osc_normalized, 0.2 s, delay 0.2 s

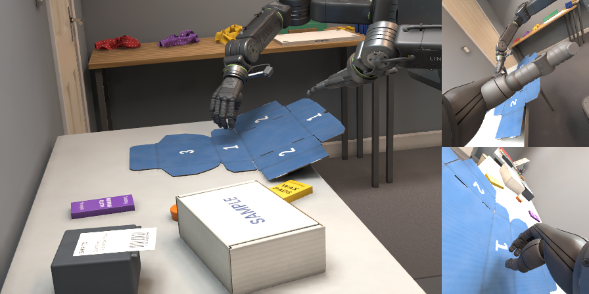R 599 -38 851, 12 8 -99, 47 88 12, 13, tips 11 24 106, 18 49 105, 4 49 105, -10 50 102, -23 51 92. L 394 249 936, -5 -25 -97, -44 87 -20, 81, tips 103 -2 27, 23 -120 81, 4 -129 85, -15 -122 81, -32 -103 71. Base. Camera 809 1506 1270, -11 -95 -29, -99 14 -7

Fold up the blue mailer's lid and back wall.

[-0.150, 0.006, 0.057, -0.028, -0.220, -0.124, 0.82, 0.000, 0.000, 0.000, 0.000, 0.000, 0.000, 0.000, 0.000, 0.000, 0.000, 0.000, 0.000, 0.000, 0.000, 0.000, 0.274, 0.022, -0.006, 0.046, -0.005, 0.094, -1.00, 0.000, 0.000, 0.000, 0.000, 0.000, 0.000, 0.000, 0.000, 0.000, 0.000, 0.000, 0.000, 0.000, 0.000, 0.000, 0.000, 0.000, 0.000]
